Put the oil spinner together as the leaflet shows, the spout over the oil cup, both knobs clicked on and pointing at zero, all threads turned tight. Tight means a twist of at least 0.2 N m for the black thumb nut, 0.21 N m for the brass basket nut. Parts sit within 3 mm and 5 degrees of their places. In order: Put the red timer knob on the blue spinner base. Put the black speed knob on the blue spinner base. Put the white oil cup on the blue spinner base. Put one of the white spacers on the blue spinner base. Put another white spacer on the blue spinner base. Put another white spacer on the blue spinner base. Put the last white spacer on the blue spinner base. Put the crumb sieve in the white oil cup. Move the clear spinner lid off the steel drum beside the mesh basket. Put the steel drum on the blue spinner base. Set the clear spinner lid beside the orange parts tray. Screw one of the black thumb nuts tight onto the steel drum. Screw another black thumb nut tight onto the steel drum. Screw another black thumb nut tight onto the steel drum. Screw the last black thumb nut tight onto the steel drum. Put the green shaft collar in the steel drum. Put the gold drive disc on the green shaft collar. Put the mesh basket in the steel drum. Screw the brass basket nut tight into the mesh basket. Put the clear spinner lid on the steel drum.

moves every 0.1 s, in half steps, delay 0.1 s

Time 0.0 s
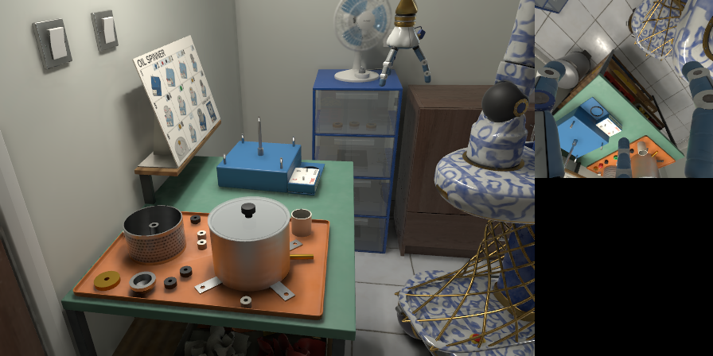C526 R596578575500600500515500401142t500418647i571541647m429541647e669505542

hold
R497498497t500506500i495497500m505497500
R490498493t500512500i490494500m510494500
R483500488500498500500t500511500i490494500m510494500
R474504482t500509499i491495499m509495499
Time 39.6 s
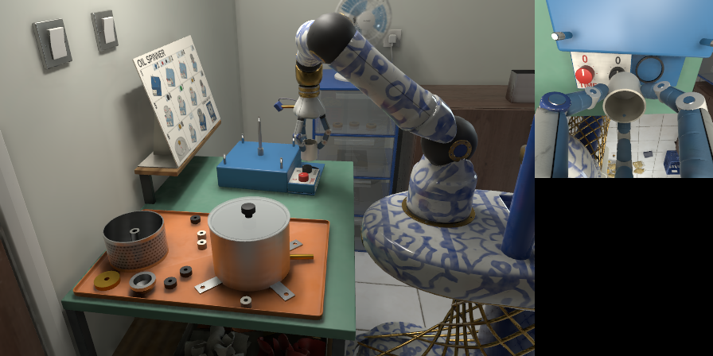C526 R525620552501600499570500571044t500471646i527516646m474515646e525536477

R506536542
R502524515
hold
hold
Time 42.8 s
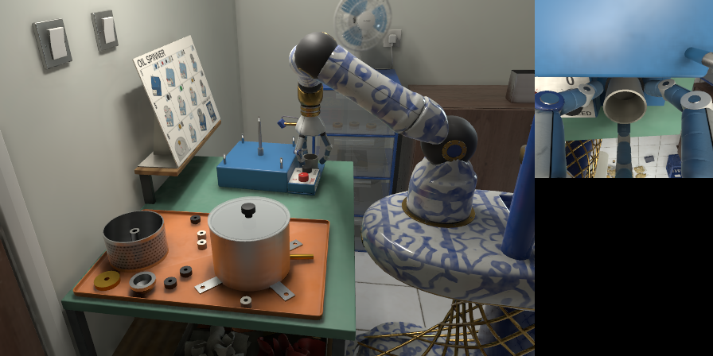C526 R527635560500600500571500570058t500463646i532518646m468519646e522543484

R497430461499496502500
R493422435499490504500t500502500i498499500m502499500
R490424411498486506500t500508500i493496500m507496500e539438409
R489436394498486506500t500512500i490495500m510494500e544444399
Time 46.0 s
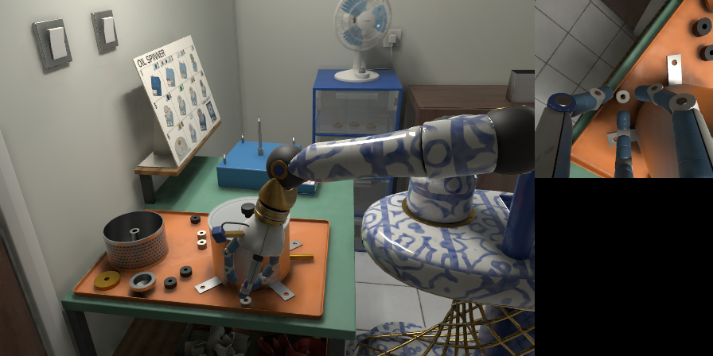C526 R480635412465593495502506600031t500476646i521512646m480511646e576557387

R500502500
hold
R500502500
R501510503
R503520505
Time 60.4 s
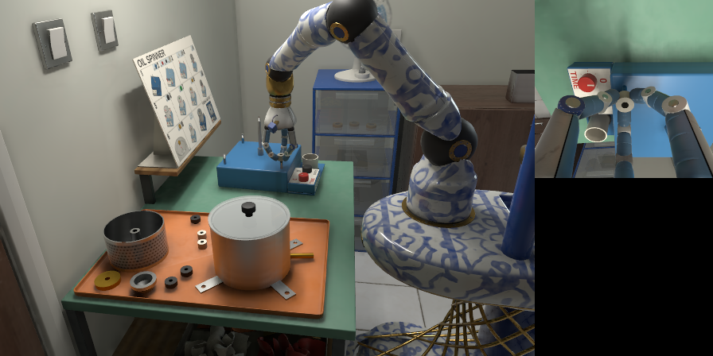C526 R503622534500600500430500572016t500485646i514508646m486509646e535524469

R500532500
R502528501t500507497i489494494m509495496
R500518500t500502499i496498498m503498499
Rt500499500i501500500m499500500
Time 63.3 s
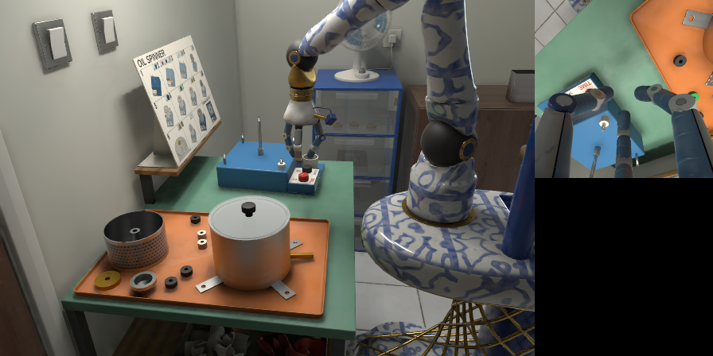C526 R517610500500600501408500460030t500477646i520512646m480512647e577504466

R522522415499414497500
R521524414499414497500
R519526414498416499500
R516528415498416499500
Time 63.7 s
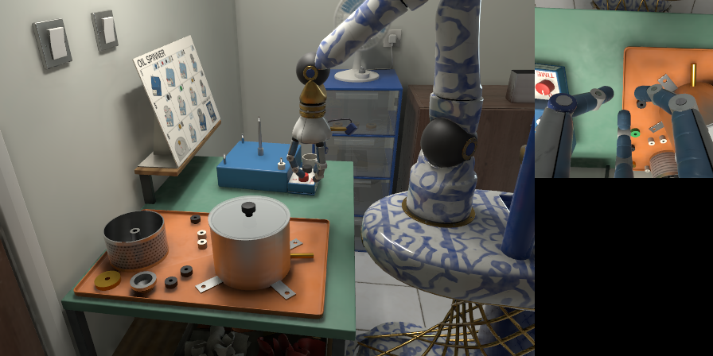C526 R521615482500600501450501413030t500477646i520512646m480512647e584503469

R512530414498414499500
R510532413498414499500
R510532413498416499500
R508532413498416499500
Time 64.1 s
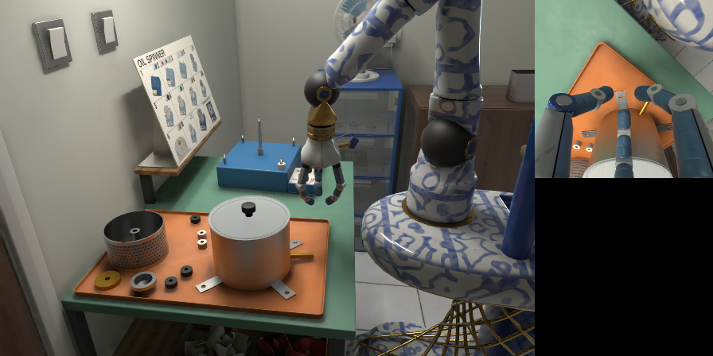C526 R523622464500600501511501401030t500477646i520512646m480512647e582504465

R505532411498414499500
R503532411498414499500
R498532411497416501500e469510444
R496534411497416501500
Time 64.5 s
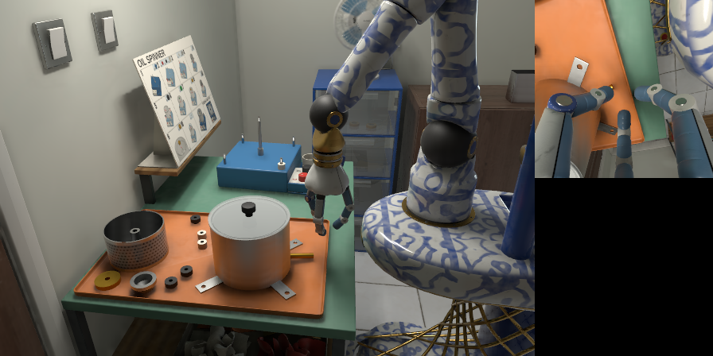C526 R524629445500600501568500427030t500477646i520512646m480512647e576505455

R495534415498418499500
R493534420498426499500
R492532437497442501500
R495526455497458501500
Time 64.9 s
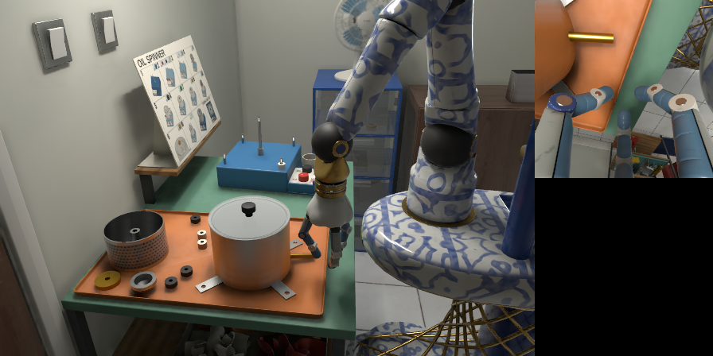C526 R522636429500600501596500472030t500477646i520512646m480512647e568509444

R497514476497478501500
R498504493
hold
hold
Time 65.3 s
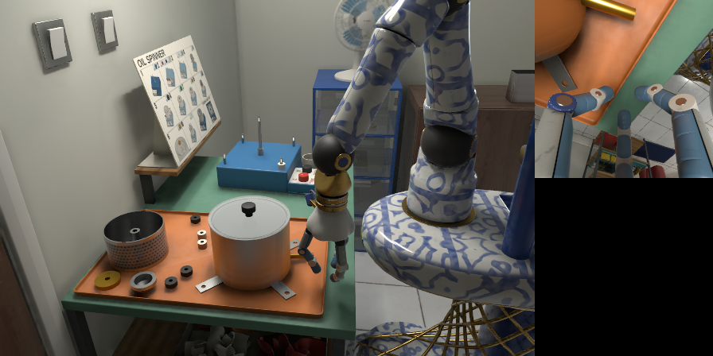C526 R522638426500600500598500482030t500477646i520512646m480512647e567510442

hold
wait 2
R497498501
hold
hold
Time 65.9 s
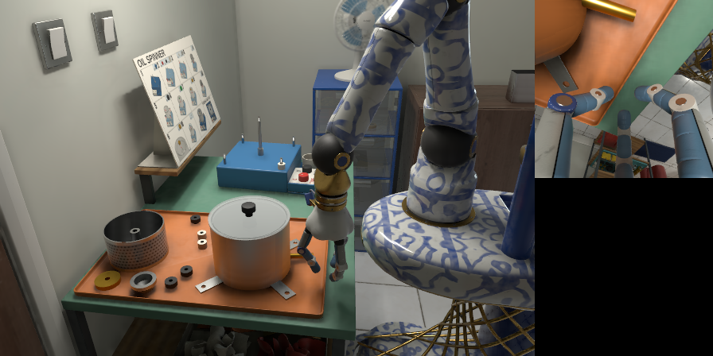C526 R522638426500600500598500481030t500477646i520512646m480512647e567510443

hold
R503510503
R506520508
R506528508500498500500
R503528503
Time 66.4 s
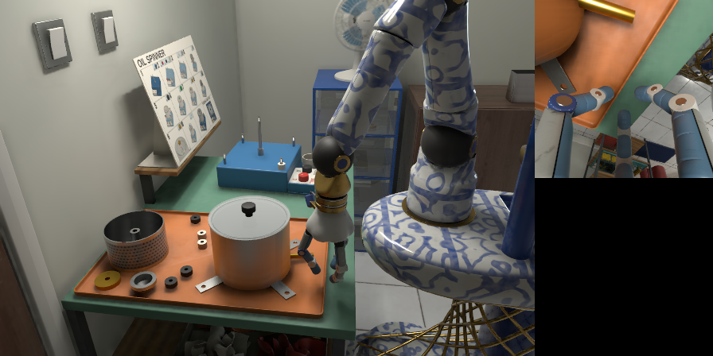C526 R522641427500600500598500482030t500477646i520512646m480512647e564511441

R500526500
R500520500
R500512500
hold
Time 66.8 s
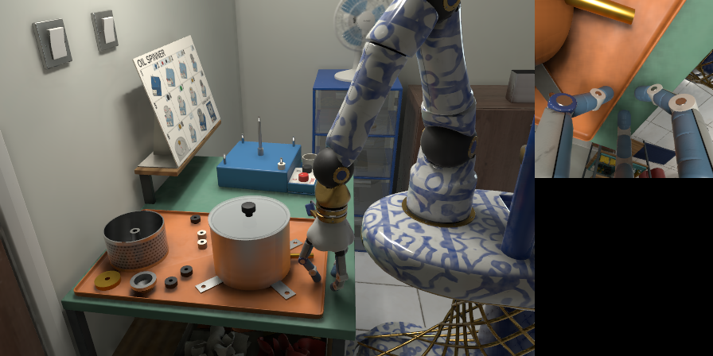C526 R522646427500600500598500482030t500477646i520512646m480512647e561513439

hold
R500498500t500499501
R503496499
R508496496
R515498492
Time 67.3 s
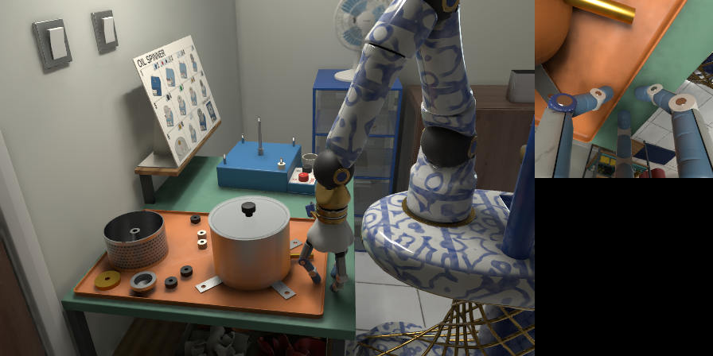C526 R523646427499600500598501482030t500477647i520512646m480512647e562512439

R522498490
R527500487
R529500486t500503499
R530500484t500508498e518498491
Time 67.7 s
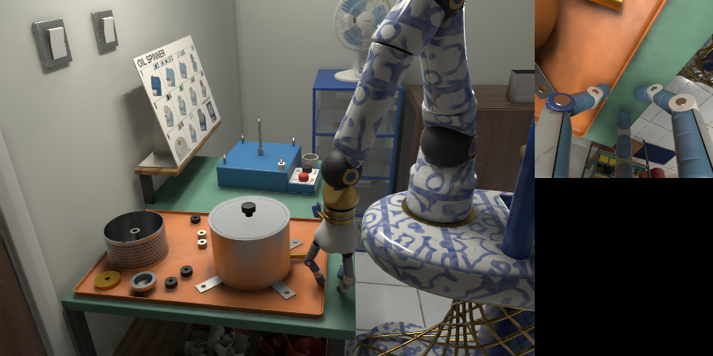C526 R527645425499600500598501482036t500468649i520512646m480512647e564511439

R533500483t500514496
R536502480t500519495
R537502482t500521494
R536502484t500523493
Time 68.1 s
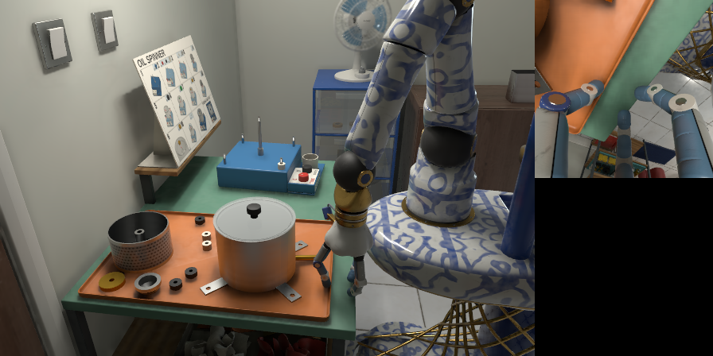C526 R532645422498600500598502482038t500465649i520512646m480512647e568511438

R536500484t500523492
R532500485t500523492
R527500487t500520492
R522498490499500497500t500517493
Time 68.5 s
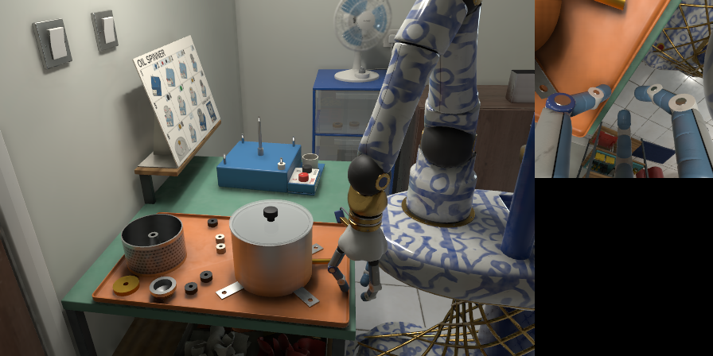C526 R538646419499600500598501482030t500477647i520512646m480512647e570511437

hold
R509496497
Rt500511495
hold
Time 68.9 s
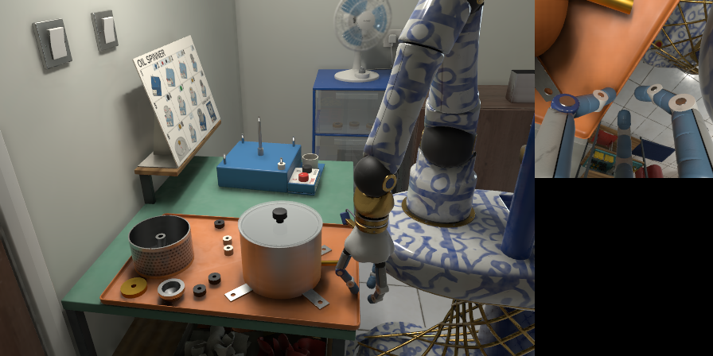C526 R539646418500600500598500482028t500480646i520512646m480512647e571510437

R503498499t500510495
R494496500
R487492502t500509496
R489478503t500506497
R493468502t500497502
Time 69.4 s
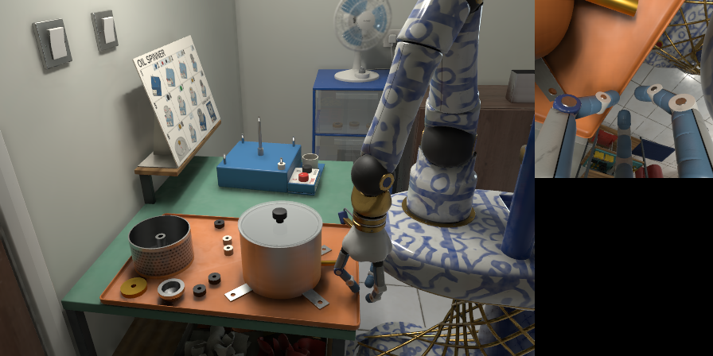C526 R538644418500600500598500482022t500489642i520512646m480512647e571510439

R497476501t500490504
Rt500489504
hold
hold
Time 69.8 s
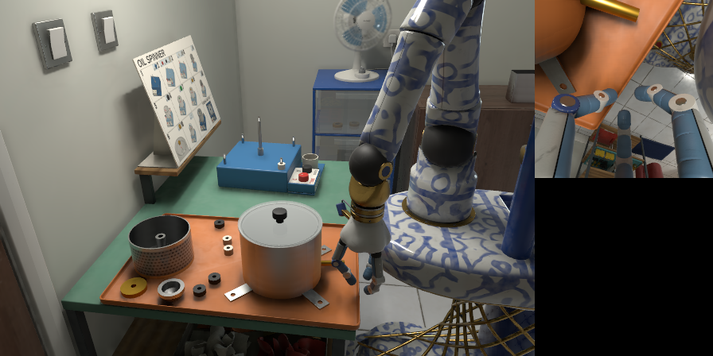C526 R537641418500600500598500482029t500479646i520512646m480512647e573508441

R500476500t500498501
R498452499
R489424503500502500500
R478408504502504501500
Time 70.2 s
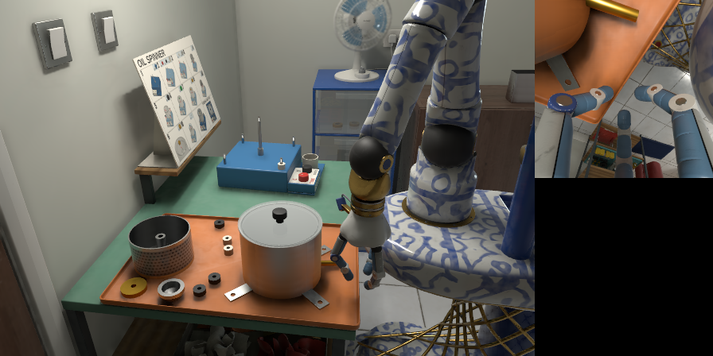C526 R537634418500600500598500482031t500476647i520512646m480512647e578506449

R462398507501508503500
R445400510501512503500
R424410516501516503500
R410426520501518503500
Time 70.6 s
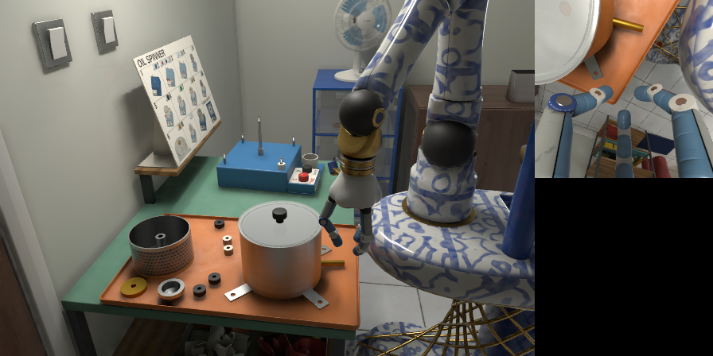C526 R528613420498600500597502476031t500476647i520512646m480512647e583504459

R398444525501522504500
R390458529501524504500
R387474534500524506500e457514451
R386486538500524506500
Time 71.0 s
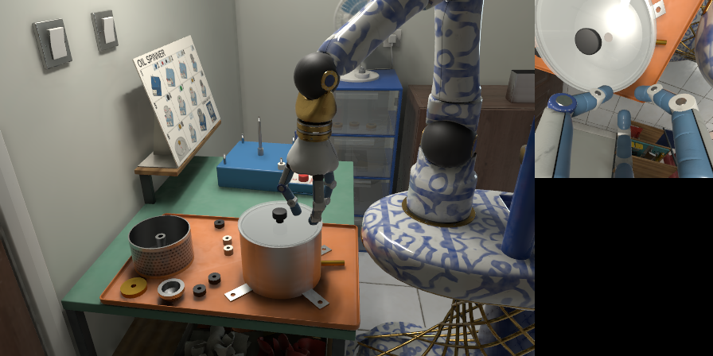C526 R506601426496600500592504460031t500476647i520512646m480512647e575505452

R385494539500524508500
R384502543498526508500
R387508546498524508500
R390514550498524508500
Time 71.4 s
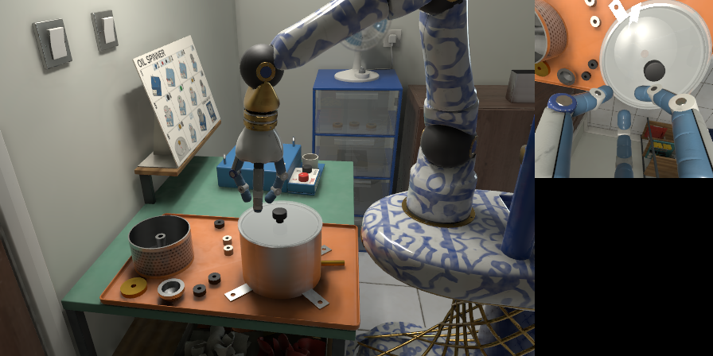C526 R482600435492600500583507444031t500476647i520512646m480512647e561512443

R392518552498524508500
R393520555497526510500e419550485
R394522559497526510500
R395524560497524510500
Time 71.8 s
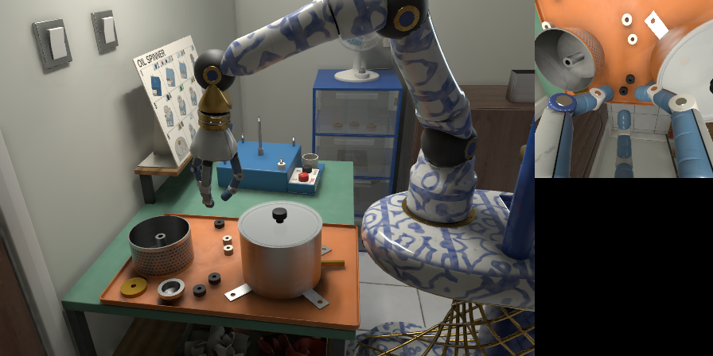C526 R459604446488599501571509430031t500476647i520512646m480512647e543522441

R396528564498524508500
R400530565496524507500
R402536566495524509500
R406542567495524509500
